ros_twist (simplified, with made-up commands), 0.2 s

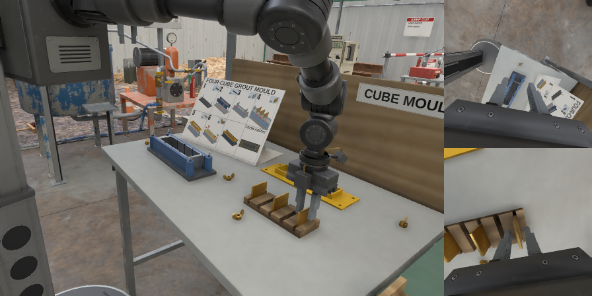R 339 -633 872, 0 0 -100, -24 -97 0, 26. L 447 180 1233, 0 0 -100, 100 -8 0, 40. Base. Camera -309 -849 1277, 75 56 -36, 61 -79 4

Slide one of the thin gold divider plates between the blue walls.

right_twist: {linear: {x: 0.002, y: 0.000, z: -0.007}, angular: {x: 0.00, y: 0.00, z: 0.00}}
right_gripper: {position: 0.026}
left_twist: {linear: {x: 0.000, y: 0.000, z: 0.000}, angular: {x: 0.00, y: 0.00, z: 0.00}}
left_gripper: {position: 0.040}
cmd_vel: {linear: {x: 0.000, y: 0.000}, angular: {z: 0.00}}
